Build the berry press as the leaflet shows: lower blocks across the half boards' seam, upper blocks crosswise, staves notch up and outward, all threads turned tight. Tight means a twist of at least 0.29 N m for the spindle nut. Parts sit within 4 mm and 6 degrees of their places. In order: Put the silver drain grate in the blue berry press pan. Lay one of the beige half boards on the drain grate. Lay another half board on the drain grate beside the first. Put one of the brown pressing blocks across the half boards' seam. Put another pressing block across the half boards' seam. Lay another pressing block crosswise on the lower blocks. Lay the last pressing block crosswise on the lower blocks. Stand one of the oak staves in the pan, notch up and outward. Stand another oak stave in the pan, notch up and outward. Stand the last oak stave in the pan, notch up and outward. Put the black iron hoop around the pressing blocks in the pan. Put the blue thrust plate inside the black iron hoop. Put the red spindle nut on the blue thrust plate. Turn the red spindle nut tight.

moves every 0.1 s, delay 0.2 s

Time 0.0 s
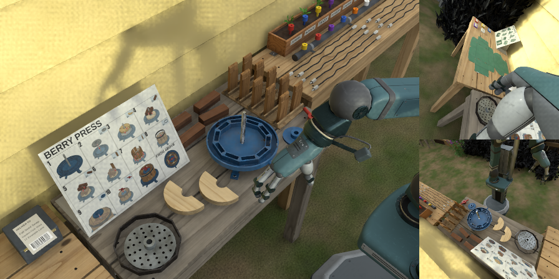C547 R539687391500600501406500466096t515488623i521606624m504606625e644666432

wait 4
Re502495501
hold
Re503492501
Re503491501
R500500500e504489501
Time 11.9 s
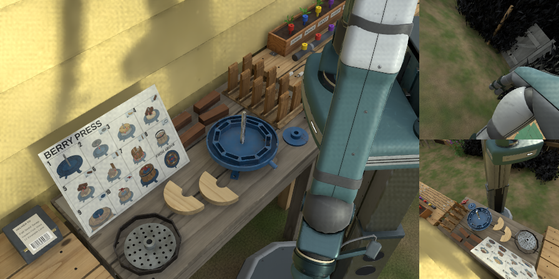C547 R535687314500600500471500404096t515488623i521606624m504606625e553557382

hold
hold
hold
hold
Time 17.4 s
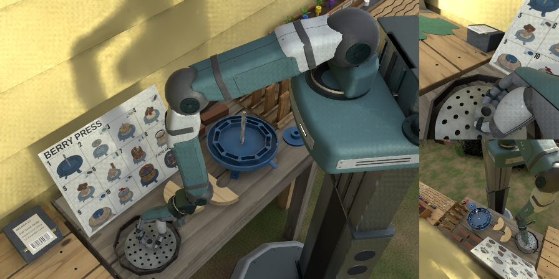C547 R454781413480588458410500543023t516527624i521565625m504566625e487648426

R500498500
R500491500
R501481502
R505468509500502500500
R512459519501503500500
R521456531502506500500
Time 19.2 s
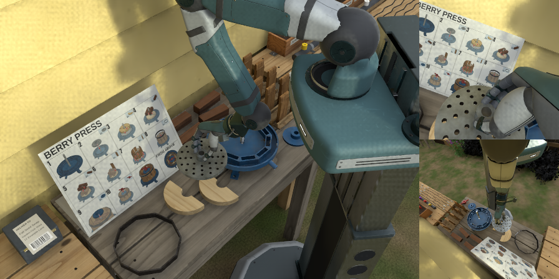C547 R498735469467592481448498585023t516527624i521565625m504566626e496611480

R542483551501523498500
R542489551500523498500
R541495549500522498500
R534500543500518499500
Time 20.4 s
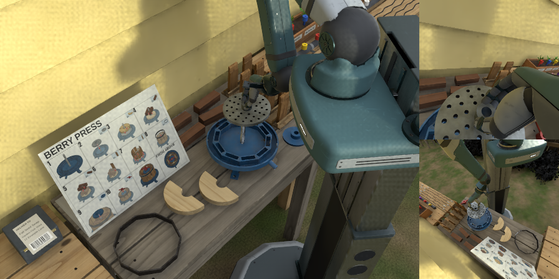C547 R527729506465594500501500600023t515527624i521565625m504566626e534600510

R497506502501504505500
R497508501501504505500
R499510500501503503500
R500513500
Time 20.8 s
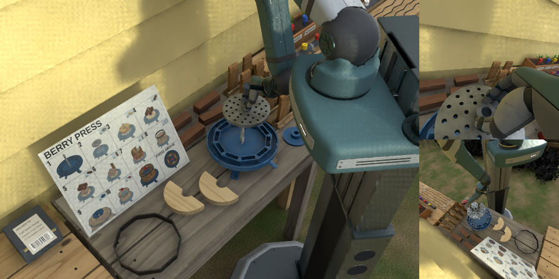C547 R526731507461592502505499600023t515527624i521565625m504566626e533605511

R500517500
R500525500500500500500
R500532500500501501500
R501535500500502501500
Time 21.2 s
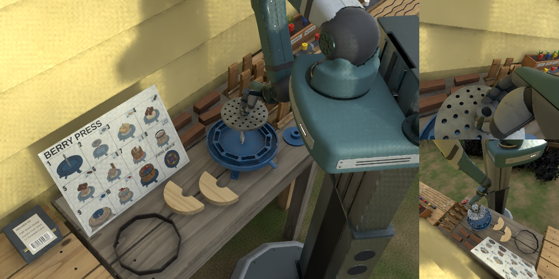C547 R526739507459591504506499600023t515527624i521564625m504566626e532614512

R501535499500502501500
R501534500500501501500
R501534500
R501531500
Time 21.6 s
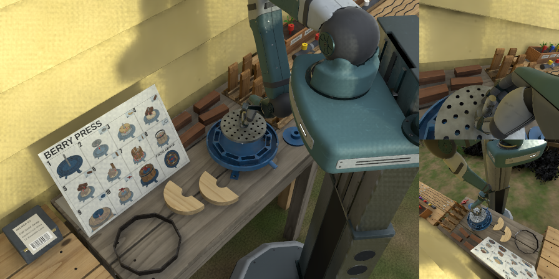C547 R526753507457590504508499600023t515527624i521564625m504566626e532630512

R501527499
R501520500
R501513500
R501506500
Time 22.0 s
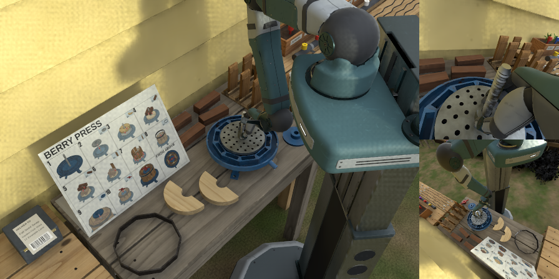C547 R526766507457590504508499600023t515527624i521564625m504566626e533641510

hold
hold
R500500500t502523492i499486495m501490496
Rt501508498i500495499m500497499
Rt500499500i500501500m500501500
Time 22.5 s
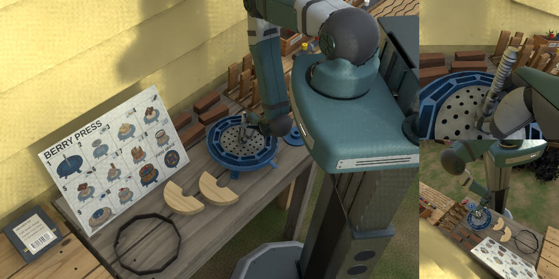C547 R526768507457590504508499600025t515526624i521565625m504567626e533643510

Rt500497500i500503500m500503500
Rt500496500i500505500m500505500
Rt500489500i500512500m500512500
Rt500491500i500510500m500508500
Rt500495500i500506500
Ri500501500
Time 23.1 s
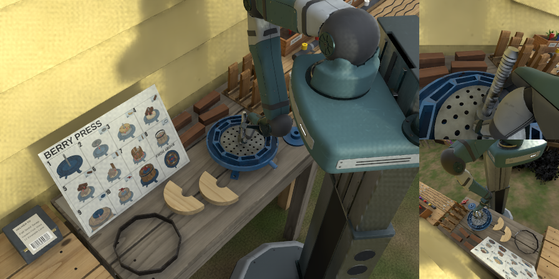C547 R526768507457590504508499600045t515516624i521576625m504577626e533643510

Rt500501500
R501498500
R502490500500501500500
R504482500
R505477499500502500500
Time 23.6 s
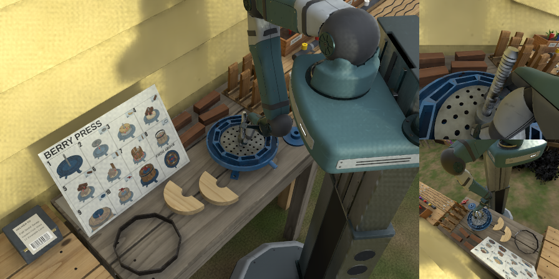C547 R526767507457590505509499600046t515516624i521577625m504578626e533641511

R505478499
R503486499
hold
hold
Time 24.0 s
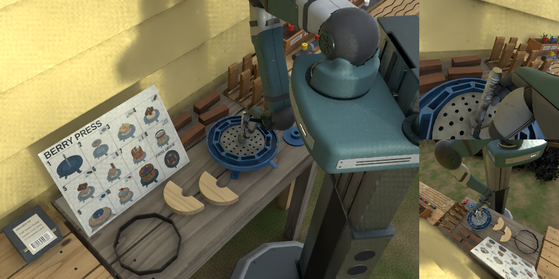C547 R528759507457590505511499599046t515516624i521577625m504578626e534634512

hold
Rt500499500i500501500m500499499
Rt500493501i499508501m500489495
Rt500483501i497516501m501474480
Rt500477500i495523499m502469461
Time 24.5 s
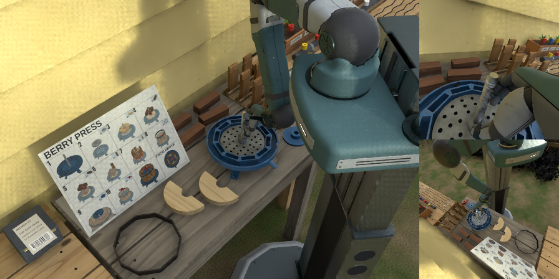C547 R528758507457590505511499599049t515512625i521583626m504570622e534634512

Rt500480498i495519497m502481462
Rt500487497i497511497m501494473
hold
Rm500499494
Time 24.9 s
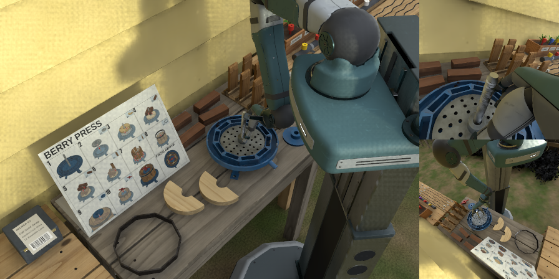C547 R528759507457590505511499599069t515490624i515603625m506545580e534634512

Rt500499500
hold
hold
hold
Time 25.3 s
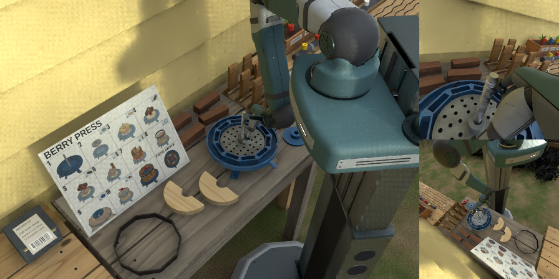C547 R528759507457590505511499599071t515487623i515603625m506544574e534634512

R502492499501499498500t501512502i500488501
R503482498502496496500
R502468496504491493500t500512501i500493500
R498459493506486490500t500508501i500496501m500500499
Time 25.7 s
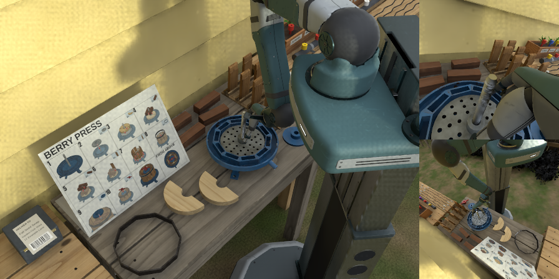C547 R529754506461592505507497600055t516498625i515592626m506544574e534631513

R487464491506480488500t500502500i500499500m501500500
R475477487506476488500t500505500i500493500m500500499
R464494480506470488500t500516500i501482499m500500497
R458507473507467488500t500499499i500502499m500500501
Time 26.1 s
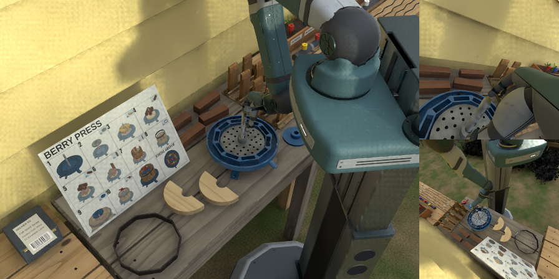C547 R523741502475597504476489596045t515505625i515587626m506544574e528617510

R455518467507465488500
R454524464507464489500m500500502
R453527462508464490500
R452529460508464491500
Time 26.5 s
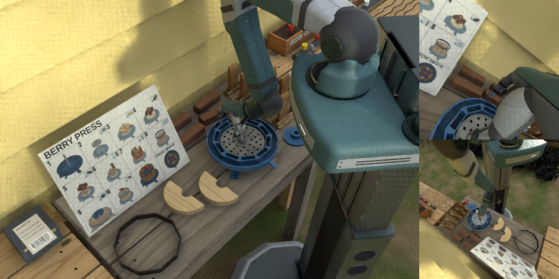C547 R508748491489599506435488575048t515504624i515590625m506544575e508619496

R452530459509465492500
R452531458510465492500
R452533457510466493500
R453532457510467494500
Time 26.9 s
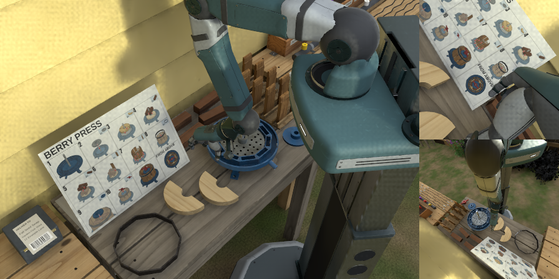C547 R486762473497598518404492526049t516502624i515591625m506543575e493627475

R458529461509471495500
R465524466508476496500
R475517475506484498500
R483511483503490499500
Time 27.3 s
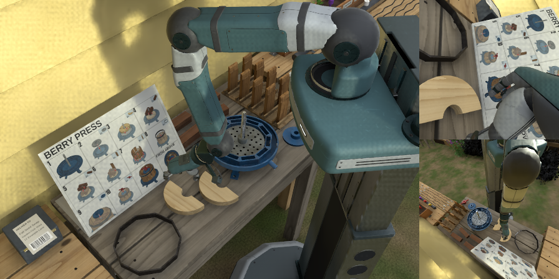C547 R472772461496596529401498490049t516502624i515591625m506543575e486634456

R492506491501495499500
R497502496
hold
hold
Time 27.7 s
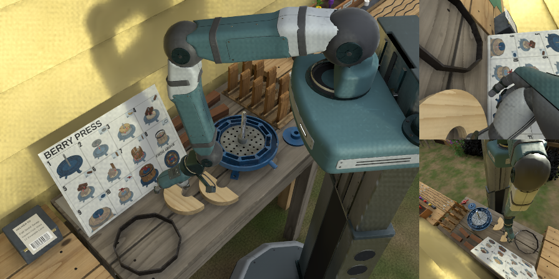C547 R467775456494595531402500480049t516502624i515591625m506543575e485637452

R500508500t500506500i500493500
R500517500
R501522501t500506500i500494500
R500519501t500505500i500494500
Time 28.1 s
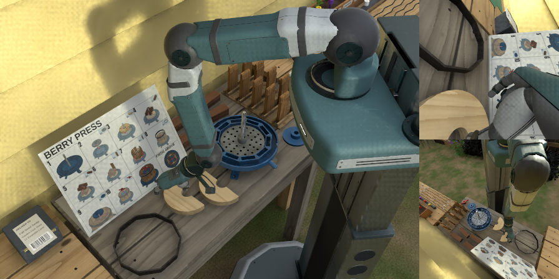C547 R467780456494595531402500481042t516507624i515584625m506543575e486640452

R500512500t500505500i500494500
Rt500505500i500495500
Rt499500500i500499500
Rt500504500i500496500m500500499
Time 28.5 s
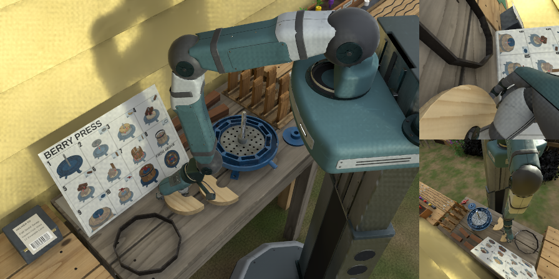C547 R467784456494595531402500481036t515511624i515580625m506543575e487645451

Rt500506500i500493500m500500497
Rt501506500
R500499500t501507500i501493500m500500497
R500494500t501508500m500500497
R500489500m500500497
R500484500i500493499m500500497
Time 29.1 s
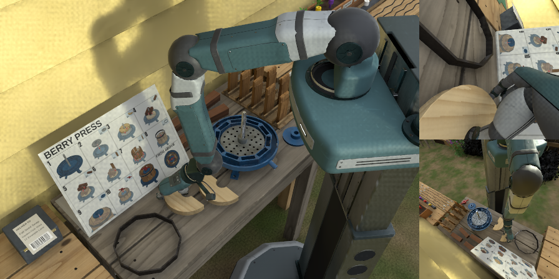C547 R467783456494595531402500481035t516511624i515579626m506544570e487644451

R500481500
R500479500m500500497
R501480501
R500482501
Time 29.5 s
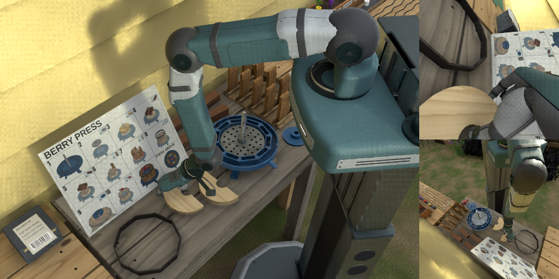C547 R467777456494595531402500481034t516512625i515578625m506544567e485637452

R500486500m500501498
R500491500
hold
hold
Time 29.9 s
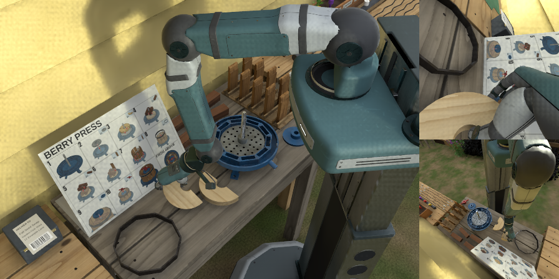C547 R467770456494595531402500481035t516512625i515578625m506545564e485631452

hold
Rt500514498i502486498m500500501
Rt501524496i503477495
Rt501530494i503471493
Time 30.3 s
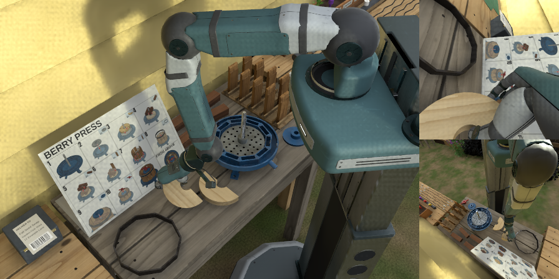C547 R467770456494595531402500481035t516512625i515578625m506545564e485631452

Rm500500499
Rt501530493i503470492
Rm500500498
R500498500
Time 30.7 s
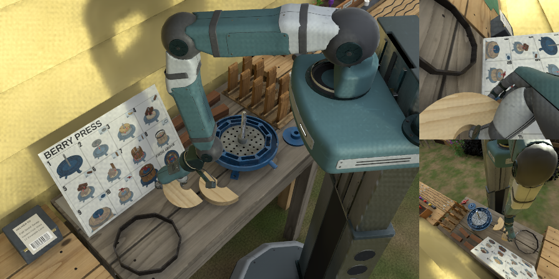C547 R467770456494595531402500481033t515513624i515578625m506545564e485631452

R501491500501499499500
R504482501502497497500
R513477505505492490500
R524477510508487482500
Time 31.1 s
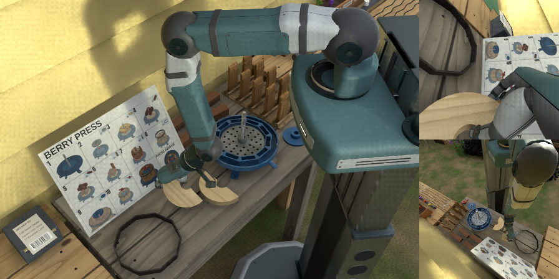C547 R468767456494595532402501480033t515513624i515578625m506545563e484627452

R534483515510481476500
R540491518509476473500
R544496520507474471500
R546498522503473471500
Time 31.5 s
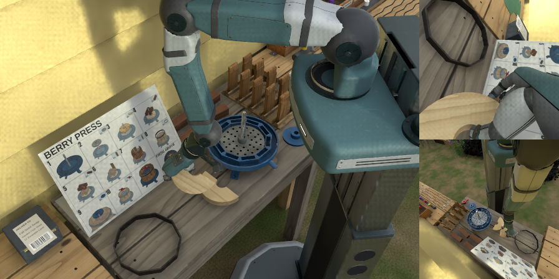C547 R479759461511590543413529461033t515513624i515578625m506545563e485614457

R548500523499472471500
R549501524494472472500
R551501526489473473500
R551502527483475475500
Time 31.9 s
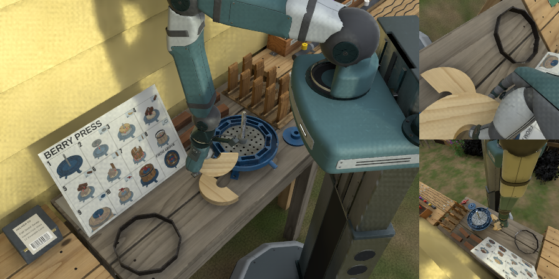C547 R499758470525581553452559435033t515513624i515578625m506545563e490611468

R548503529478477479500
R543504528473479483500
R532506525473484488500
R521506522476488493500
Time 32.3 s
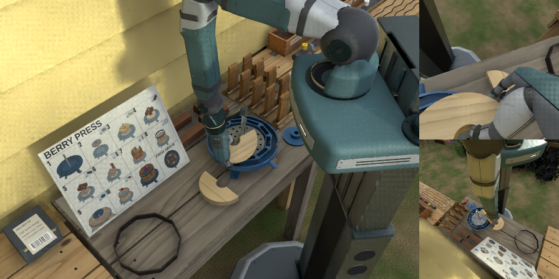C547 R522760483535585540502542409033t515513624i515578625m506545563e501616488

R511505516483491497500
R505504510489494499500
R501503504495497499500
hold
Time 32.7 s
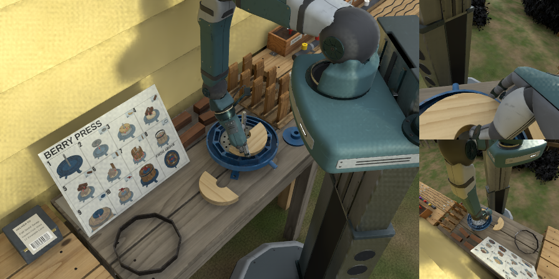C547 R528762490536591522516517403033t515513624i515578625m506545563e510624498

hold
R500499499
R500499500
R498500504501501500500
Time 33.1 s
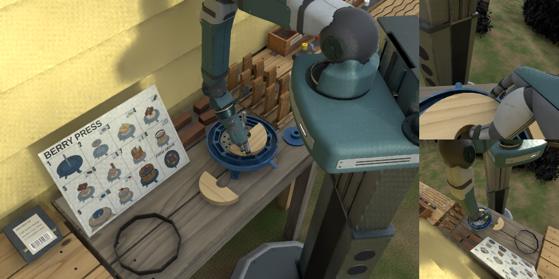C547 R528763490536591520518514403033t515513624i515578625m506545563e510625498

R497501508501502499500
R497502508501502499500
R497504507501502500500
R498506504
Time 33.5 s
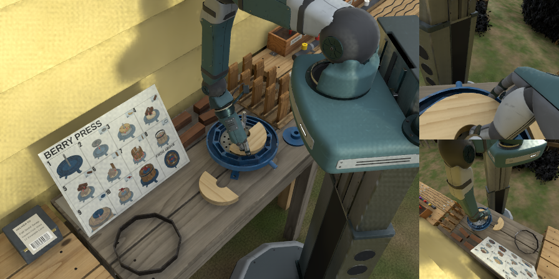C547 R528763492536591519516515402033t515513624i515578625m506545563e511625499

R498507501
hold
R500501500
hold
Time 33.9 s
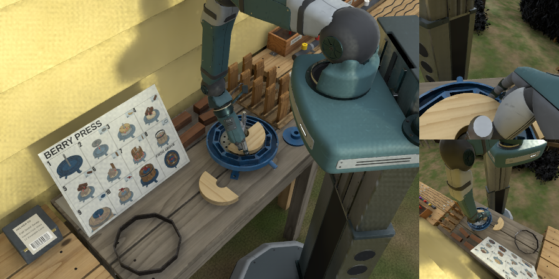C547 R527765494537591520514515402033t514513624i515578625m506545563e511628499

hold
R499500500t502527495i504473494
R499500501501500500500t501521497i503478496
Rt501517498i502482497
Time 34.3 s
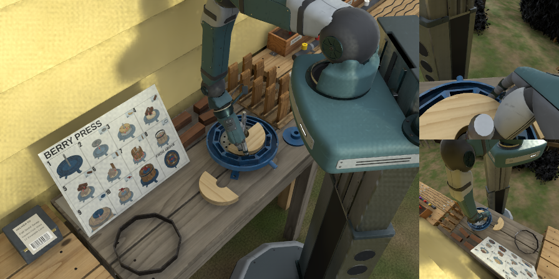C547 R527766494537591520514515402033t514513624i515578625m506545563e511628499

Rt501514499i501484498
R500499500500500500500t501512499i501486498
Rt502511499i501488498
Rt502510499i501489499
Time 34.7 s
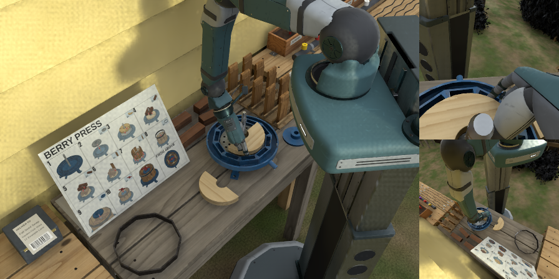C547 R527766494536591520514516402034t514513625i515578626m506545563e511628499

Rt502509499
R500500500t501507499i500492499
Rt500502500i500497500
Rt500499500i500501500
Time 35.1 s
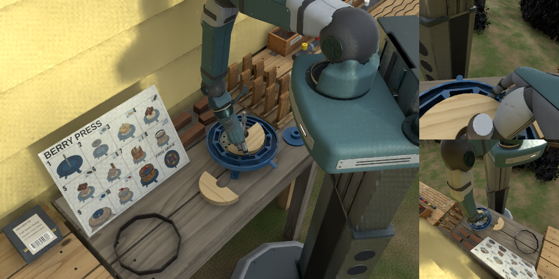C547 R527766494536591520514516402034t514513624i515579626m506545563e511628499

Rt500497500i501503500
Rt500496500i501503500
hold
Ri500501500
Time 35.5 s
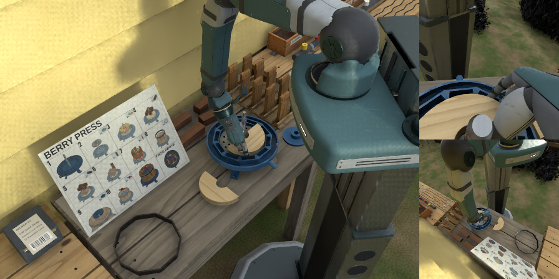C547 R527766494536591520514516402037t514512624i515582626m506545563e511628499

Rt500496500
R500499500t500495500
R501493494500499500500
R502487488500497500500t500494500
R503483483500496500500t501498500m500500502
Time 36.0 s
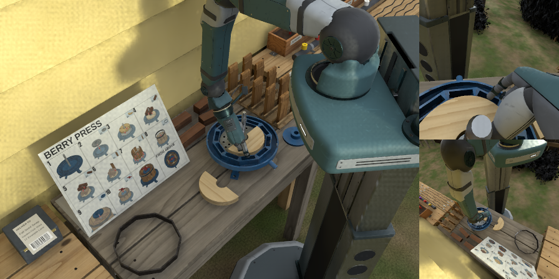C547 R527764493536591520515516402040t513509625i516583626m506545563e511627498

R502484484500496500500t501502500m500499506
R501490490t501503500
R501496496t501503500i499500500m500500506
Rm500500506
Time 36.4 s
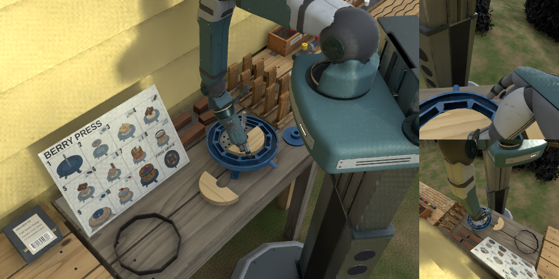C547 R528759487535591522520516403041t514507625i516583626m506544567e508620495

hold
R500500500500500500500t500494500i500507500
R498501498503502500500i500508500m500500501
R495501497507504500500
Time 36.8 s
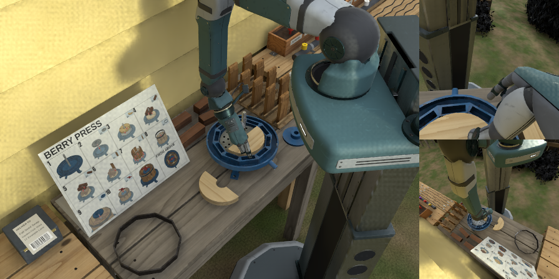C547 R528758487535591522520516403041t515508625i515585626m506544573e507620495

R491501493513509501500
R487502490518514502500
R483504487522520504500
R481504487523524506500
